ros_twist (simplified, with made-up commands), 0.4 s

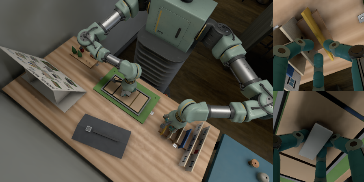R 389 -40 41, 4 -3 -100, -100 2 -4, 15, tips 0 -24 145, 6 9 143, -5 9 142. L 431 281 107, 0 0 -100, -1 -100 0, 19, tips 0 18 147, 15 -9 147, -15 -9 147. Base. Camera 732 151 859, -42 -16 -89, -55 82 11

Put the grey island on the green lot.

right_twist: {linear: {x: 0.000, y: 0.001, z: 0.009}, angular: {x: 0.00, y: 0.00, z: 0.00}}
right_gripper: {position: 0.040}
right_thumb: {thumb_x: 0.000, thumb_y: -0.034, thumb_z: 0.003}
right_index: {index_x: 0.045, index_y: 0.019, index_z: 0.008}
right_middle: {middle_x: -0.045, middle_y: 0.020, middle_z: 0.009}
left_twist: {linear: {x: 0.000, y: 0.000, z: -0.071}, angular: {x: 0.00, y: 0.00, z: 0.00}}
left_gripper: {position: 0.007}
left_thumb: {thumb_x: 0.000, thumb_y: -0.021, thumb_z: 0.000}
left_index: {index_x: -0.015, index_y: 0.010, index_z: 0.000}
left_middle: {middle_x: 0.015, middle_y: 0.010, middle_z: 0.000}
cmd_vel: {linear: {x: 0.000, y: 0.000}, angular: {z: 0.000}}
